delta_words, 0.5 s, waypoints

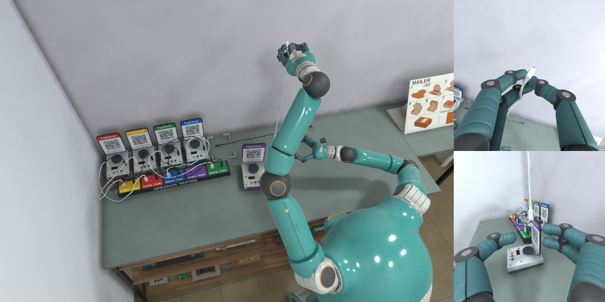R 286 1144 862, -98 1 18, 18 0 98, 38, tips 0 -28 130, 12 27 131, -12 27 130. L 196 638 883, -17 20 96, 86 -45 25, 0, tips 0 6 145, 12 -11 148, -12 1 144. Base. Camera 1388, -1 80 59, 100 1 0

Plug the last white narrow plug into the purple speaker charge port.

R down 1 near 1 open 1i500500500m500500500 L left 2 cw 12t500487494i500516493m500505497
